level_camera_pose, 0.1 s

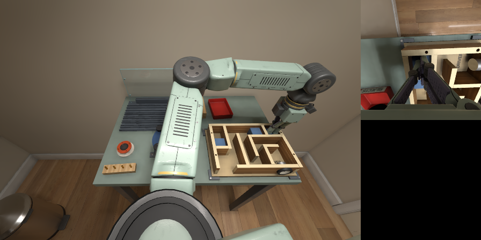R 387 475 362, 0 100 0, -4 0 -100, 0. Base. Head -14 49. Camera 543, 0 75 66, 100 0 0
R597619341500600500496500400000 B500500500 E500500

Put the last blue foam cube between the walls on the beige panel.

R597619341500600500502500400000
